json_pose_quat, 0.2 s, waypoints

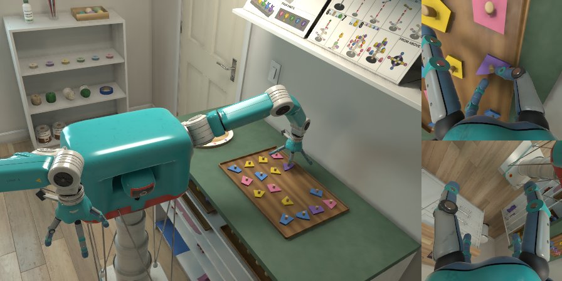R 341 -245 323, 0 0 -100, 0 100 0, 126, tips 0 -73 123, 72 0 123, 0 72 123, -72 0 123. L 60 773 49, -1 1 -100, -70 71 1, 20, tips 0 17 123, 96 0 108, 0 -17 123, -96 0 109. Base. Camera 1044 -318 1094, -69 44 -57, 48 87 9
{"right": {"position": [0.341, -0.245, 0.323], "rotation": [0.001, 0.001, -1.000, -0.002], "gripper": 0.126, "thumb": [0.000, -0.073, 0.123], "index": [0.072, 0.000, 0.123], "middle": [0.000, 0.072, 0.123], "ring": [-0.072, 0.000, 0.123]}, "left": {"position": [0.060, 0.773, 0.049], "rotation": [0.002, 0.381, -0.925, -0.005], "gripper": 0.020, "thumb": [0.000, 0.017, 0.123], "index": [0.096, 0.000, 0.108], "middle": [0.000, -0.017, 0.123], "ring": [-0.096, 0.000, 0.109]}, "base": [0.000, 0.000, 0.000]}

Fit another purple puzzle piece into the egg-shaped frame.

{"left": {"position": [0.057, 0.773, 0.044], "gripper": 0.021, "index": [0.096, 0.000, 0.109]}}
